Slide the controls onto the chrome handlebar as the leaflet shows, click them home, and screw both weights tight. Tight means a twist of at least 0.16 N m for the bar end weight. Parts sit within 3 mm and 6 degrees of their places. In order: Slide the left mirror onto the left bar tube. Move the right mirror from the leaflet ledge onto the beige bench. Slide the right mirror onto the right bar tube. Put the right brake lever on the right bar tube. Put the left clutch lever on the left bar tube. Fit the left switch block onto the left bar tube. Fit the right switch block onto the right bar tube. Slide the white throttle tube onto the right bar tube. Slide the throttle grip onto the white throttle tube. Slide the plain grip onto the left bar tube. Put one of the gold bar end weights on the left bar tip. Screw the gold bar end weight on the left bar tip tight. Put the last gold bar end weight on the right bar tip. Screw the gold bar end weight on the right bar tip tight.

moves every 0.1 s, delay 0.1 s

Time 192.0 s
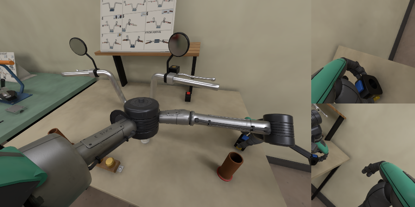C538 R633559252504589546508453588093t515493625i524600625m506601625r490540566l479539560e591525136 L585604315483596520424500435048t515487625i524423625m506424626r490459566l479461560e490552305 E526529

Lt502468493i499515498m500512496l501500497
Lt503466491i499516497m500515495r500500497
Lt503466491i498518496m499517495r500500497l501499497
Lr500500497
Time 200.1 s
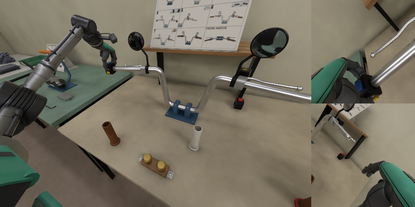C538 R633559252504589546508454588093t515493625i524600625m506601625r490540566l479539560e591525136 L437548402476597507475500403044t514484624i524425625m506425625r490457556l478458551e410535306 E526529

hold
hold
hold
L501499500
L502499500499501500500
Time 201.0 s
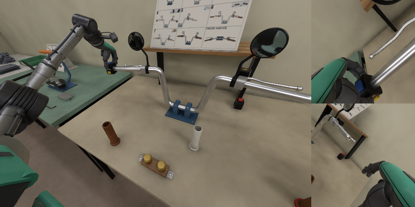C538 R633559252504589546508454588093t515493625i524600625m506601625r490540566l479539560e591525136 L439548402476597506473499404044t516484625i524425625m506425625r490457556l478458551e411535306 E526529

L505500498
L505499498
L505499499
L505499499
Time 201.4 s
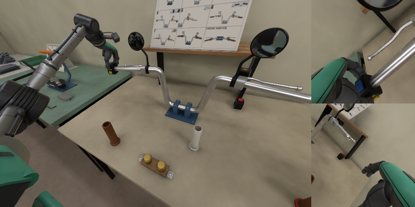C538 R633559252504589546508454588093t515493625i524600625m506601625r490540566l479539560e591525136 L441548401476597506473499404044t516484625i524425625m506425625r490457556l478458551e412535306 E526529

L506499498
L506499498t502466490m500516495
L504500499
hold
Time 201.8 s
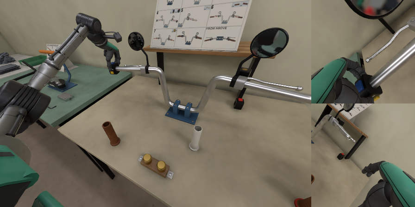C538 R633559252504589546508454588093t515493625i524600625m506601625r490540566l479539560e591525136 L443548401476597506473499404044t515484625i524425625m506425625r490457556l478458551e412535307 E526529

hold
L509499497499500495500t502468491i498516496m499515495
L517499495498500490500t502473494i499514497m499513497
L518499495497500486500t502476495i499513497m500511497
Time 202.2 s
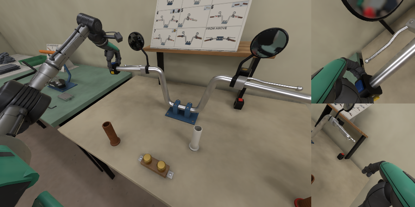C538 R633559252504589546508453588093t515493625i524600625m506601625r490540566l479539560e591525136 L445548400478597505473499404044t515484624i524425625m506425625r490457556l478458551e412535307 E526529

L513499496496500483500t502478496i499511498m500510498
L510499497495500481500t501479496m500509498
L509499497495501481500t501480496i499510498
L509499497495501481500t501481497m500508498
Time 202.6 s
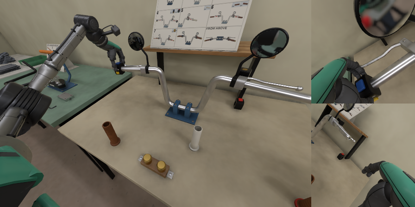C538 R633559252504589546508454588093t515493625i524600625m506601625r490540566l479539560e591525136 L452548398504600499473500404045t514485624i523425626m506425625r490457556l478458551e412537306 E526529

L509500497494500481500t502482497i500509498
L508500497494500481500e496503497
L509501497495501481500m500507499e495504496
L510501497495500481500
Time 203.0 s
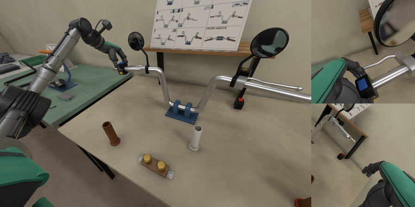C538 R633559252504589546508454588093t515493625i524600625m506601625r490540566l479539560e591525136 L456548397526596492473500404045t515485624i524425625m506425625r490457556l478458551e411538306 E526529

L514501496495500482500t502483498
L520501494496500486500
L526500492497500490500
L529500491
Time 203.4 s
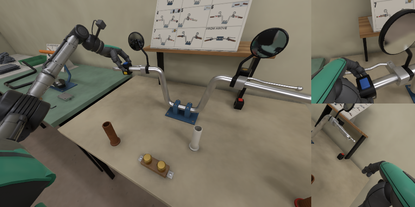C538 R633559252504589546508454588093t515493625i524600625m506601625r490540566l479539560e591525136 L462548395548586486473500404045t515485625i524425625m506425625r490457556l478458551e410541305 E526529

L527500492
L518499495
hold
hold
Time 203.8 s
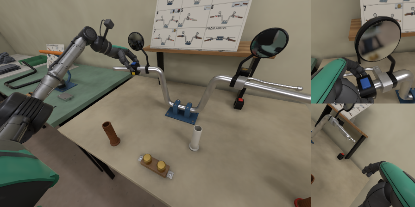C538 R633559252504589546508454588093t515493625i524600625m506601625r490540566l479539560e591525136 L472548393552584486473500404045t515485625i524425625m506425625r490457556l478458551e411543305 E526529

hold
L501500499t503472494i498514497m500513497r500500501l501500501
L503500499t505458486i498522494m500520494
L504499498t506454483i498524493m499522493
L505499498t506454482i498525493r500500499
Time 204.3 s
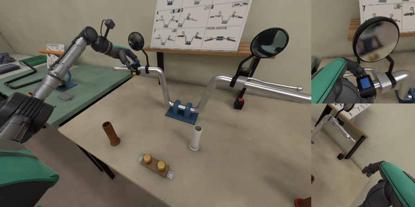C538 R633559252504589546508454588093t515493625i524600625m506601625r490540566l479539560e591525136 L473548392552584485473500404044t514484625i524425625m507425625r490457557l478458551e411543305 E526529

L504499498
L504499499
hold
hold
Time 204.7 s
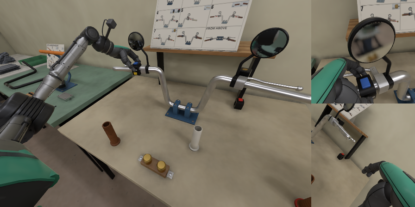C538 R633559252504589546508454588093t515493625i524600625m506601625r490540566l479539560e591525136 L475548392552584485473500404043t515483624i524425625m506425625r490457556l478458551e411543305 E526529

hold
L501499500499500499500
L502499499498500500500
L504499499497500500500
L506499499
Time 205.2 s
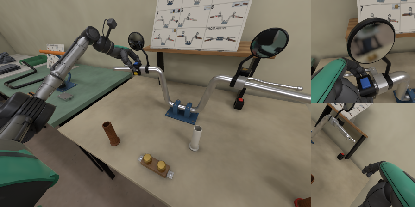C538 R633559252504589546508454588093t515493625i524600625m506601625r490540566l479539560e591525136 L475548392552584484473498404043t515483624i524425625m506425625r490457556l478458551e412543306 E526529

L506499498
L506499498
L506499498
L508499497500501500500
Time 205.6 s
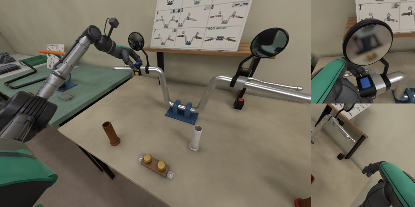C538 R633559252504589546508454588093t515493625i524600625m506601625r490540566l479539560e591525136 L477548391552584483473497404043t514483624i524425625m506425625r490457556l478458551e413543306 E526529

L509500497
L511500497
L512500496
L513500495t509454483l500500499
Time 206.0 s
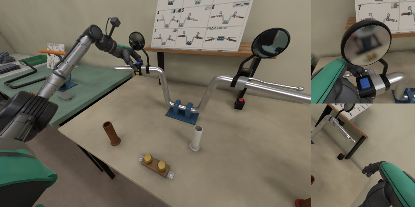C538 R634559252505589546508454588093t515493625i524600625m506601625r490540566l479539560e591525136 L478548391551584483473497404043t513483624i524425625m505425625r490457556l478458551e414543307 E526529

L515500495
L516500495t508455483i498524493m500523492
L518500494
L503499499500501500500 B500500500
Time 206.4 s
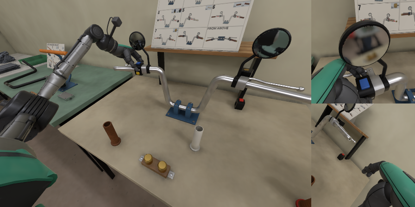C538 R634559252505589546508454588093t515493625i524600625m506601625r490540566l479539560e592525136 L479548391551584484474497403043t511483624i523425625m505425625r490457556l478458551e414543307 E526529

hold
hold
hold
hold
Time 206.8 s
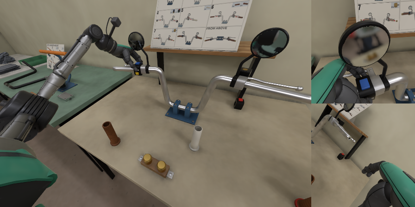C538 R633559252504589546508454588093t515493625i524600625m506601625r490540566l479539560e591525136 L478548391551585484475497403043t512484624i523426625m505426625r490457556l478458550e413543307 E526529

hold
L502500498500502498500
L500500499
L498500500t505454483
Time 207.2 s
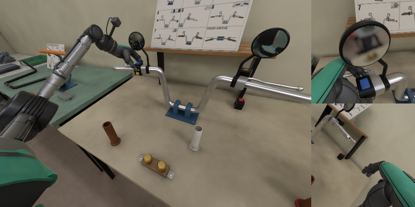C538 R634559252504589546508454588093t515493625i524600625m506601625r490540566l479539560e591525136 L478548391551584484474497404043t513484624i523426625m505425625r490457556l478458550e413543306 E526529

L497500500
hold
hold
hold
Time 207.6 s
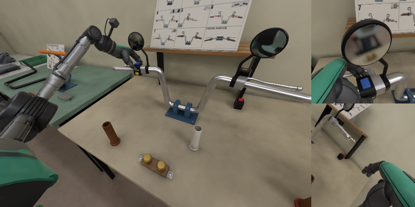C538 R633560252504589546508454588093t515493625i524600625m506601625r490540566l479539560e591525136 L477548392552584483473498404044t514484624i523426625m505426625r490457556l478458550e413543306 E526529

Lt501475495i499512498m500511497
Lt499500500i499500500m500501500
Lt500501500i500499500m500499500
Lt500501500i500499500m500499500
Lt500501500i500499500m500499500
Lt500502500i500498500m500498500
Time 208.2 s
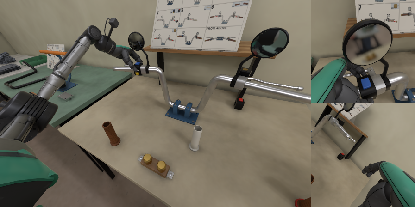C538 R633560252504589546508454588093t515493625i524600625m506601625r490540566l479539560e591525136 L477548392552584483473498404048t514487624i523423626m506423625r490457556l478458550e413543306 E526529

Lt500507500i500492500m500492500r500500503l500501503
Lt501509500i500487500m500486500r500501504
Lt501506500i500492500m500491500r500502507l501502506
Lt501502500i500498500m501498500l501501503
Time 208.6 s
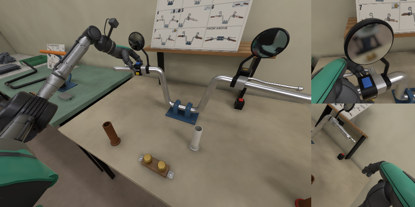C538 R633559252504589546508453588093t515493625i524600625m506601625r490540566l479539560e591525136 L477548392552584483473497404063t514493625i523415626m506415625r490458558l478459553e413543306 E526529

L496494501t500499500r500500504
L488484503r500500502l500500502
L477475505r500500502
L465470507
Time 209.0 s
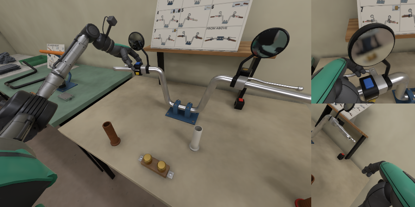C538 R633559252504589546508454588093t515493625i524600625m506601625r490540566l479539560e591525136 L474545392552584483473497404066t515494624i523413626m506413625r490459564l479460556e413542307 E526529

L460473496502500501500r500500502l500500502
L461480475504500501500
L472493457507500502500
L488504448509500503500
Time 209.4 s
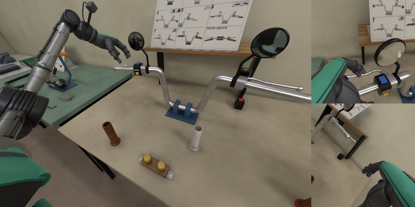C538 R633560252504589546508454588093t515493625i524600625m506601625r490540566l479539560e591525136 L460535390552584485473500404066t515494624i523413626m507413625r490459566l478461559e408538304 E526529

L504514445512502504500
L514523446515504505500e456443424
L516530450517507506500
L513533456519509506500
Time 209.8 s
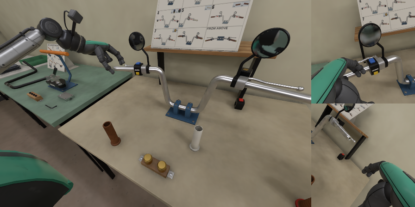C538 R634559252504588546508453588093t515493625i524600625m506601625r490540566l479539560e591525136 L459540370546589500470515406066t515494624i523413626m507413625r490459566l478461559e387525277 E526529

L510534462519511507500
L507534464519513508500
L504532466518514508500
L500527467517514507500
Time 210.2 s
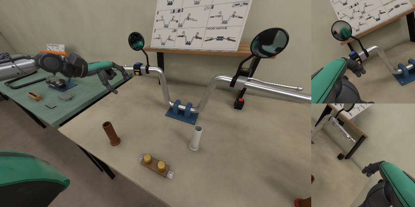C538 R633560252504589546508454588093t515493625i524600625m506601625r490540566l479539560e591525136 L462553354538591519455536418066t515494624i523413626m507413625r490459566l478461559e382513258 E526529

L498518470514512506500
L497504477510509505500
L498495485505506503500
L499495493502504501500
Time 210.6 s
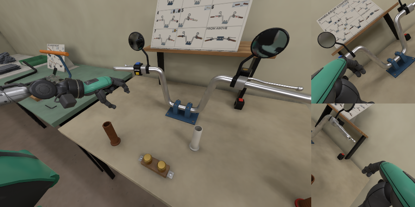C538 R633559252504589546508453588093t515493625i524600625m506601625r490540566l479539560e591525136 L462560342534589532439546436066t515494624i523413626m507413625r490459566l478461559e380517245 E526529

hold
hold
hold
R500502500e499492501 L500501500
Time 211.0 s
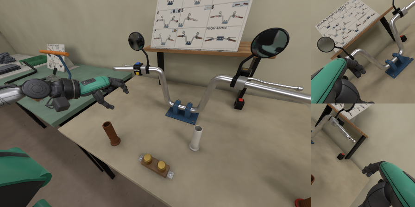C538 R633559252504589546508453588093t515493625i524600625m506601625r490540566l479539560e591525136 L461559340534588532436547439066t515494624i523413626m507413625r490459566l478461559e380519243 E526529

R500510500e497475506 L500508501e501511501
R500519500499500501500e495469513 L500518501499499501500e502522501
R501523501e493475517 L500523502e503529499
R501519501e491484517 L500520501500500500500e504530497
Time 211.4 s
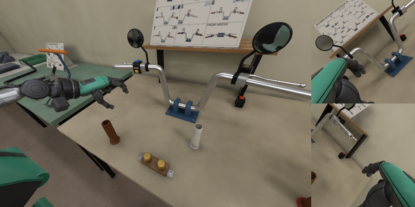C539 R633560250504589545508454589093t515493625i524600625m506601625r490540566l479539560e589510139 L460559339533589532436546438066t515494624i523413626m507413625r490459566l478461559e380522242 E526529

R500511500501500500500e491484514 L500510500e503523495
R499502498e493484510 L500500498e500512497
Re497489504 Le500503498
hold
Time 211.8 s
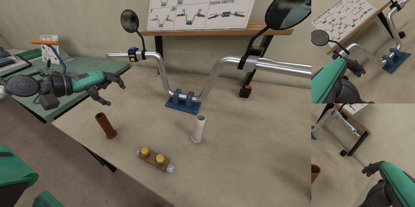C541 R631556247504589546507454588093t515493625i524600625m506601625r490540566l479539560e584498140 L458556335533589532437546438066t515494624i523413626m507413625r490459566l478461559e379521236 E526529

hold
R501500501
B502500501
B509500505
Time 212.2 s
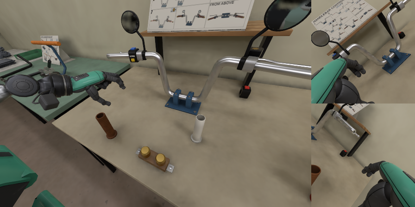C540 R631556247504589546507454588093t515493625i524600625m506601625r490540566l479539560e585498140 L458556335533589532437546438066t515494624i523413626m507413625r490459566l478461559e379521237 E526529

B519501511
L501502503500500500500 B528502516
L501503504 B533502518
B533502518
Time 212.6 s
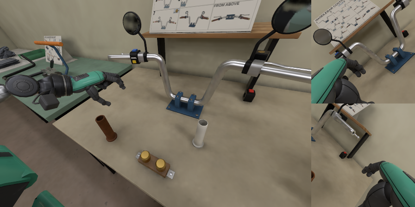C540 R631556248504588546507453588093t515493625i524600625m506601625r490540566l479539560e585498141 L458556336533588533437547438066t515494624i523413626m507413625r490459566l478461559e379521238 E526528

B527501515
R499499497 B517501509
hold
hold
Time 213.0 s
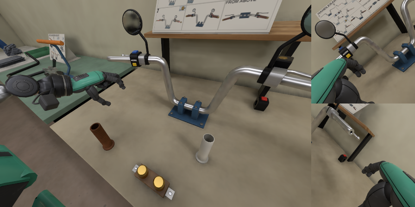C541 R631557247504589546507454589093t515493625i524600625m506601625r490540566l479539560e584497139 L458556335533589532437546438066t515494624i523413626m507413625r490459566l478461559e378521236 E526529

hold
hold
hold
hold
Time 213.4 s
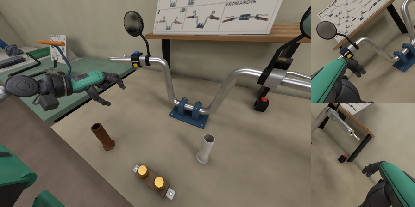C540 R631556247504589546507454588093t515493625i524600625m506601625r490540566l479539560e585498141 L458556335533588533437547438066t515494624i523413626m507413625r490459566l478461559e379521237 E526529

hold
hold
E493500
E470498
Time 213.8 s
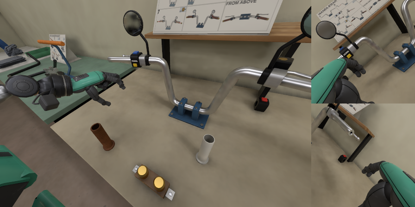C540 R631556247504589546507454588093t515493625i524600625m506601625r490540566l479539560e585498140 L458556335533588533437547438066t515494624i523413626m507413625r490459566l478461559e379521237 E526529

E438495
E409492
E395490
E403491
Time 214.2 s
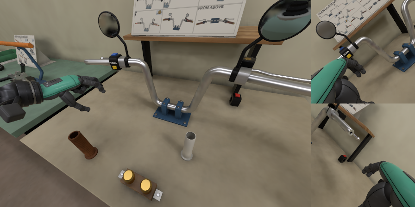C541 R625556271495589546491454588093t515493625i524600625m506601625r490540566l479539560e599497157 L438556325527589538449547427066t515494624i523413626m507413625r490459566l478461559e379521213 E515528

E430494
hold
hold
hold
